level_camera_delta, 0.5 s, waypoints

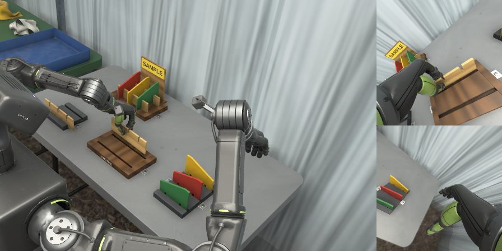R 196 653 750, 0 100 0, 65 0 76, 96, tips 15 -12 123, 21 106 124, 4 106 125, -13 107 122, -28 104 102. L -127 866 1103, 5 100 0, -69 4 -72, 2, tips 15 -37 124, 23 -54 125, 6 -54 125, -10 -43 56, -22 -41 51. Base. Camera 945, 6 60 80, 99 -11 0

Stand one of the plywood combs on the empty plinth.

R499499500 L503508498500500500498t501489496i500505498m500504499r500500500l500500500 B500500500
